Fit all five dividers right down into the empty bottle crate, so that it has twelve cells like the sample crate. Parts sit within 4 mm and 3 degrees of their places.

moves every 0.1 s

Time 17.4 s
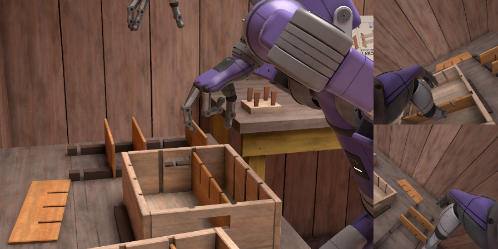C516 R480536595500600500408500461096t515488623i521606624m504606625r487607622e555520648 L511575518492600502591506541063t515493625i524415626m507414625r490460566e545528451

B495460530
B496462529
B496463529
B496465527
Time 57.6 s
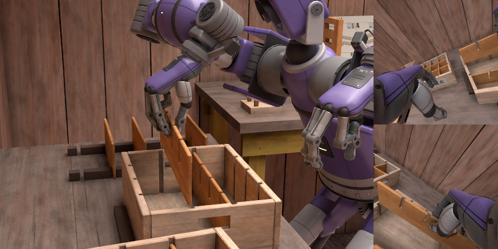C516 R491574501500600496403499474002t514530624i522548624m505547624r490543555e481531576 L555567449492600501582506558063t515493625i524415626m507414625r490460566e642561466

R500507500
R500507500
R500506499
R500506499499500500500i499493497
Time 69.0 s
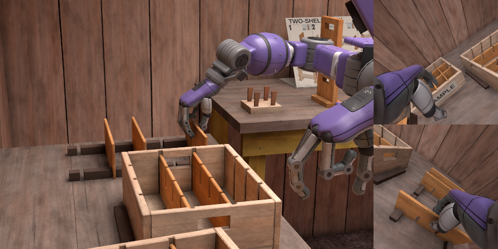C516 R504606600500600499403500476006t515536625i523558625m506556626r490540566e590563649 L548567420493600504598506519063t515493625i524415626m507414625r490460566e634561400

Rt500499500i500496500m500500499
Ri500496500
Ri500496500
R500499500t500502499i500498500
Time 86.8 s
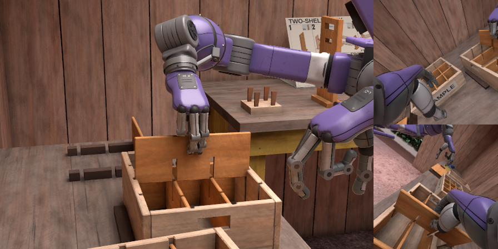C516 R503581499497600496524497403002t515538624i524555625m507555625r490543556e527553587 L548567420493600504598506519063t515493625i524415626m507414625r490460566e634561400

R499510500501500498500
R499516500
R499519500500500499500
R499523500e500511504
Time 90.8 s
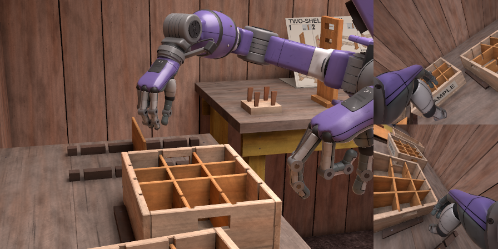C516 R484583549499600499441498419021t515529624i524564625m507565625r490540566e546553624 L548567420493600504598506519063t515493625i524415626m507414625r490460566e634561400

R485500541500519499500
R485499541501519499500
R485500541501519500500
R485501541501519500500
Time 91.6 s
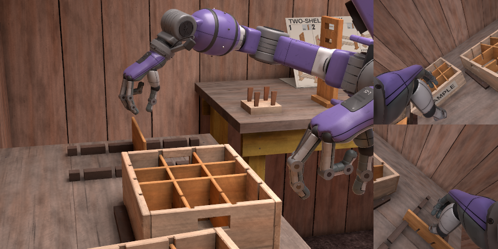C516 R471585585500600500406500466021t515529624i524564625m507565625r490540566e554554632 L548567420493600504598506519063t515493625i524415626m507414625r490460566e634561400

R490515527500515500500
R494519517501509500500
R497517508
R499511503
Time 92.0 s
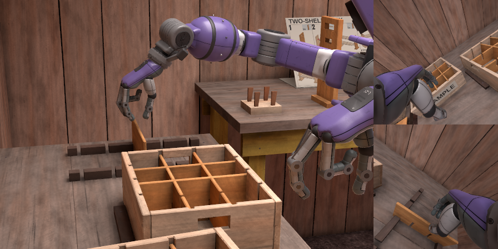C516 R468592591501600500403501476021t515529624i524564625m507565625r490540566e556556633 L548567420493600504598506519063t515493625i524415626m507414625r490460566e634561400

hold
hold
hold
R500510499
R500520499t500502500i500497500m500498500
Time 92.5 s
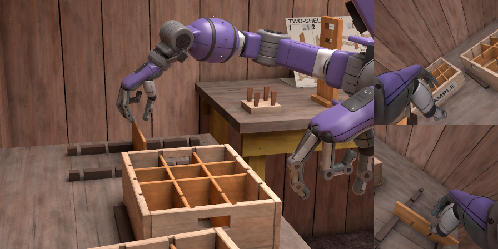C516 R468593591500600500403500476021t515529624i524564625m507565625r490540566e556556634 L548567420493600504598506519063t515493625i524415626m507414625r490460566e634561400

R500527500500501500500t500504500i500495500m500496500
R500527500t500504500
R500522500t500504500i500495500m500496500
R500514499t500504500i500495500m500496500
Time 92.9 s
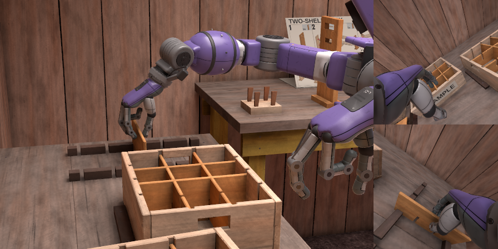C516 R468604591500600500403500477012t515533624i524559625m507561625r490540566e556560634 L548567420493600504598506519063t515493625i524415626m507414625r490460566e634561400

R500507499i500495500m500496500
Rt500504500i500495500m500496500
Rt500504500i500494500m500496500
Rt500499500i499500500m500496500
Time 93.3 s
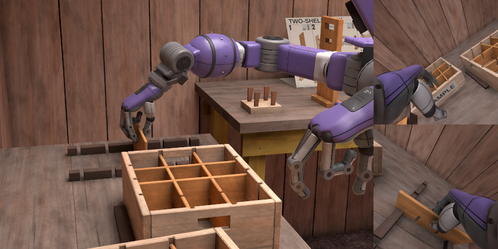C516 R468606591500600500403500477005t515536625i525555626m507556625r490540566e556560634 L548567420493600504598506519063t515493625i524415626m507414625r490460566e634561400

Ri499500499m500495500
Rt500503499i499496499m499500500
R500498500t501511497i499493498m499498498r500500499
R500488500t501518494i498490497m499496497r500500497
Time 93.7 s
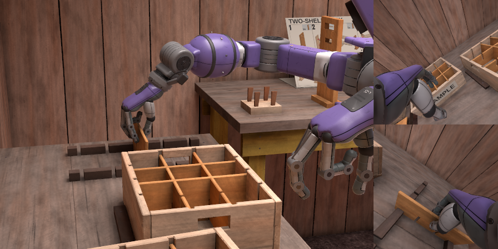C516 R468606591500600500403500477004t515535625i524553626m506554625r490540566e556560634 L548567420493600504598506519063t515493625i524415626m507414625r490460566e634561400

R500475500t502520493i497489496m500493496
R500459500r500500497e499486499
R500448500r500500497e497481495
R500442500e496481494
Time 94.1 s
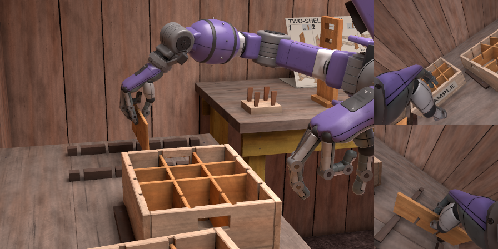C516 R468590591500600500403500477002t515537624i523553626m507554625r490540562e556555633 L548567420493600504598506519063t515493625i524415626m507414625r490460566e634561400

R501445498500499500500r500500497e494481492
R504452488500492500500
R508461476500486501500i498489495r500501497
R513477463500482501500
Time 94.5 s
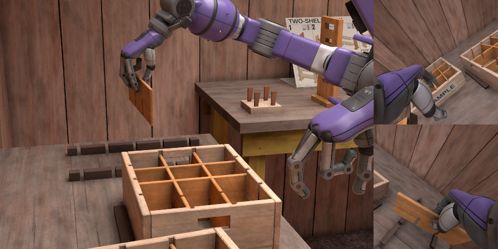C516 R469572588500600500405500470002t515537624i523553626m507554625r490540559e553549630 L548567420493600504598506519063t515493625i524415626m507414625r490460566e634561400

R516491455500481501500
R518500451500480501500i497489496r500501498
R518502450500480501500e491497491
R518502450500480501500
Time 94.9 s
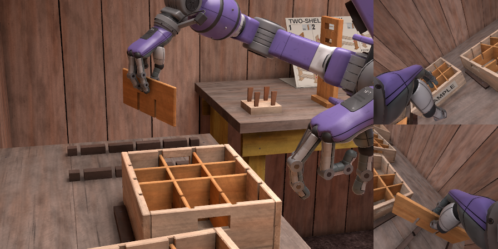C516 R476568570498600500417498445002t515537624i524553626m507554625r490542557e550548627 L548567420493600504598506519063t515493625i524415626m507414625r490460566e634561400

R518502450500480501500t502517494r500501499
R518503451500480500500
R517503451500481501500
R517503450500480501500e485498481
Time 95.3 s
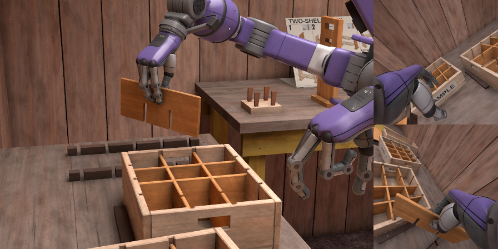C516 R485570546496600500439497421002t515537624i524553626m507554625r490543555e544548620 L548567420493600504598506519063t515493625i524415626m507414625r490460566e634561400

R518502451500480501500e486496480
R518502452499481501500e484496476
R517502452499481501500
R517502451500480500500
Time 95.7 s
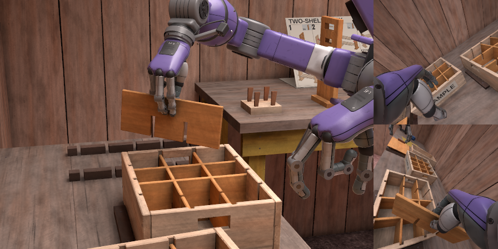C516 R492570526495600498463496407002t515537624i524553626m507554625r490543555e537546610 L548567420493600504598506519063t515493625i524415626m507414625r490460566e634561400

R518503450500480501500
R518502450500480501500e484498463
R518502451500481501500
R518502451500480501500
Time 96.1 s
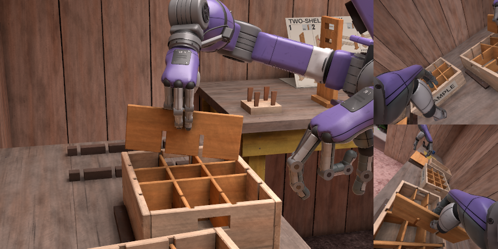C516 R500572505494600498491497400002t515537624i524553626m507554625r490543555e530546595 L548567420493600504598506519063t515493625i524415626m507414625r490460566e634561400

R517502452500481501500
R516503455500482501500
R514502461499485501500e495500463
R510502472499489501500e498498474
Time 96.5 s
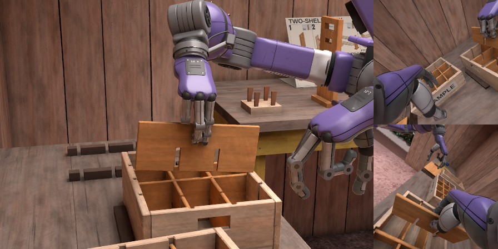C516 R507573487494600496517497401002t515537624i524553626m507554625r490543555e527547577 L548567420493600504598506519063t515493625i524415626m507414625r490460566e634561400

R507500482500493501500
R503500492500496500500
R501500497t503517494i497488495m499494497
hold
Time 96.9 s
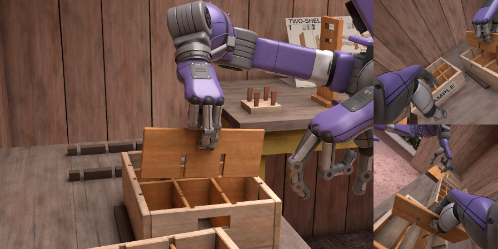C516 R508573482494600496524497403002t515537624i524553626m507554625r490543555e527547572 L548567420493600504598506519063t515493625i524415626m507414625r490460566e634561400

hold
R499501500500505498500
R498503499500510496500
R498505500500508497500
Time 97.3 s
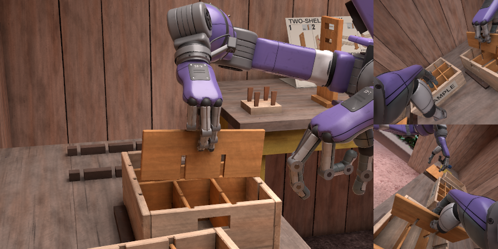C516 R508573481496600496518497402002t515536624i524552626m506555625r490543555e527547573 L548567420493600504598506519063t515493625i524415626m507414625r490460566e634561400

R499506500
R500507500
R501507500
R501507500
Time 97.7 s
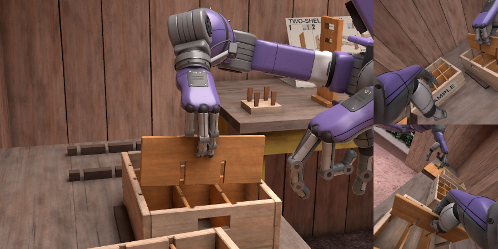C516 R508576481497600496515496401002t515536624i524552626m506555625r490543555e526549574 L548567420493600504598506519063t515493625i524415626m507414625r490460566e634561400

R500507500
R500506500
R501505500500500499500
R500504500501500498500
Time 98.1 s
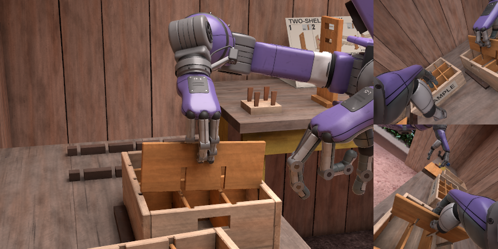C516 R508579481498600496515496401002t515536624i524552626m506555625r490543555e526550574 L548567420493600504598506519063t515493625i524415626m507414625r490460566e634561400

R499504500501500498500
R498504500501500498500
R498504500500500498500
R499502500500500498500
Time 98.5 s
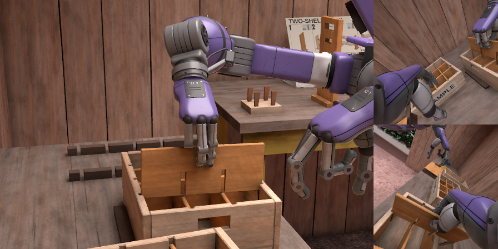C516 R508581482501600497515497401002t515536624i524552626m506554625r490543555e526551573 L548567420493600504598506519063t515493625i524415626m507414625r490460566e634561400

Rt504517494i496487494
hold
hold
R499505499
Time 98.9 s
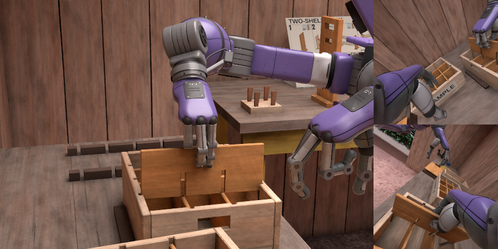C516 R508581482502600497515497401002t515536624i523552626m506554625r490543555e526552573 L548567420493600504598506519063t515493625i524415626m507414625r490460566e634561400

R498511498501500499500
R498516498501500498500
R499519499
R499522500e499509503
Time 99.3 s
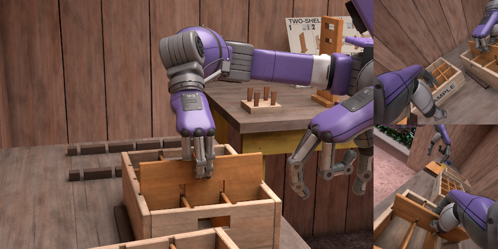C516 R507587481504600498515497401002t515536624i523552626m506554625r490543555e525555572 L548567420493600504598506519063t515493625i524415626m507414625r490460566e634561400

R500525501e499510504
R500526501e499511503
R500525500
R500522500
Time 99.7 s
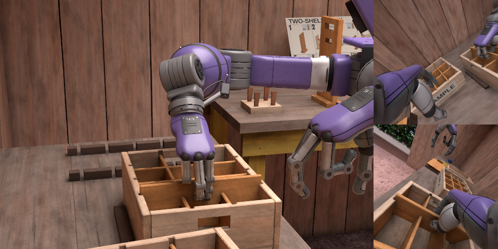C516 R507598481503600498515497401002t515536624i523552626m506554625r490543555e525560574 L548567420493600504598506519063t515493625i524415626m507414625r490460566e634561400

R500517500
R500511500
R500507500
hold
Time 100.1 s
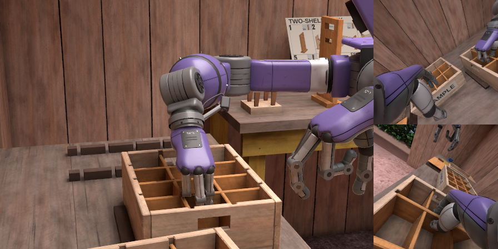C516 R507603481503600498515497401002t515536624i523552626m506554625r490543555e525563574 L548567420493600504598506519063t515493625i524415626m507414625r490460566e634561400

hold
Rt503514495i498489495m500495498
R500500500t501506498i499495498m500498499
Rt500499500i500501500m500501500
R500499500t500499500
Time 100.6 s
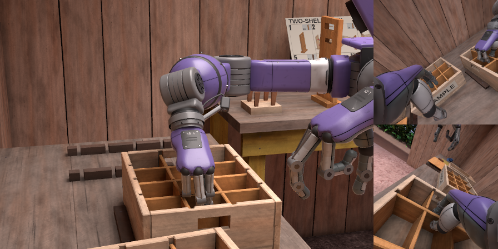C516 R507603481503600498515497401005t515535624i523554626m506555625r490543555e525563574 L548567420493600504598506519063t515493625i524415626m507414625r490460566e634561400

R500498500t500499500i500502500m500502500
R500496500t500501500i499500500m500500499
R500490500t500498500i499502500m500502500
R500482500i500503500m500503500r500500501
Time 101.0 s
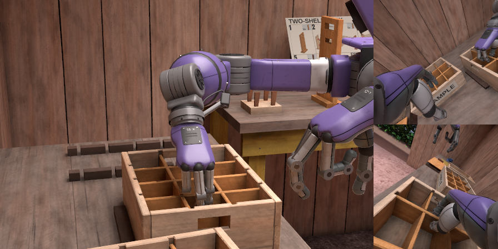C516 R507600481503600498515497401007t515534625i522555626m506557625r490543555e525562574 L548567420493600504598506519063t515493625i524415626m507414625r490460566e634561400

R500467500t500492500i501512500m500508501r500498505
R500454500t501488500i501514500m500513501r500497506e501475494
R500447500t501484500i500515500m500517501r500498507e502469491
R500446499t500482500i501518500m500518500r500499506e504469491
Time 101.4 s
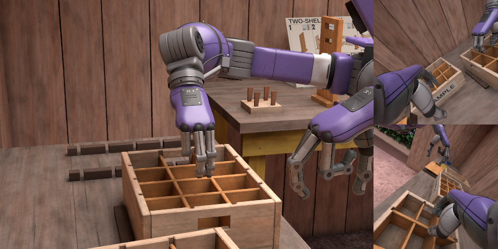C516 R507581481503600498515497401037t515520625i523571626m506572626r490540562e526553572 L548567420493600504598506519063t515493625i524415626m507414625r490460566e634561400

R500452499t500484500i501517500m500516500r500500504
R500460500t500490500
R500472500r500500501
R500482500m500502500
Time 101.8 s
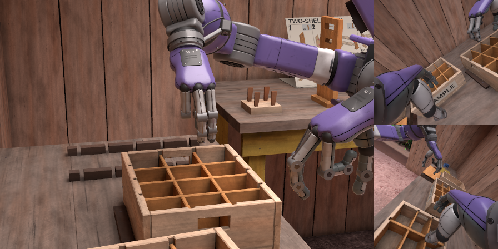C516 R507566481503600498515497401063t515507625i524585626m507585626r490540565e527544569 L548567420493600504598506519063t515493625i524415626m507414625r490460566e634561400

R501492500
hold
hold
R499500500
hold
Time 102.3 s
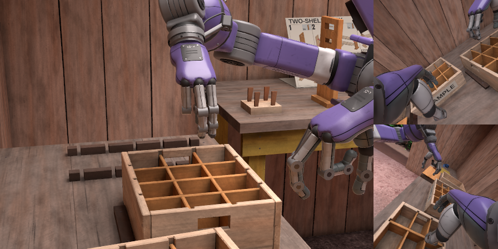C516 R507565481503600498515497401063t515507625i524585626m507586626r490540566e528543568 L548567420493600504598506519063t515493625i524415626m507414625r490460566e634561400

hold
hold
hold
hold
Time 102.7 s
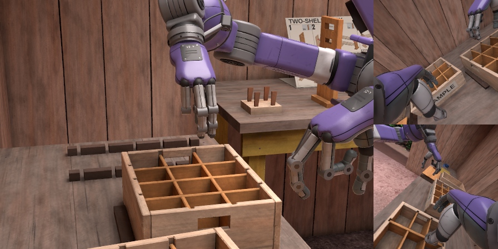C516 R507565481503600498515497401063t515507625i524585626m507586626r490540566e528543568 L548567420493600504598506519063t515493625i524415626m507414625r490460566e634561400

hold
hold
hold
hold
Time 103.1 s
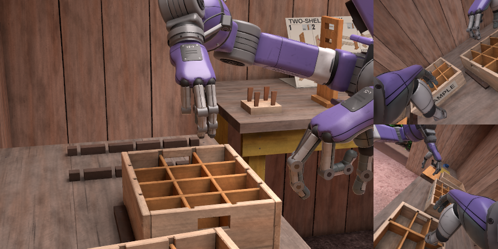C516 R507565481503600498515497401063t515507625i524585626m507586626r490540566e528543568 L548567420493600504598506519063t515493625i524415626m507414625r490460566e634561400

done
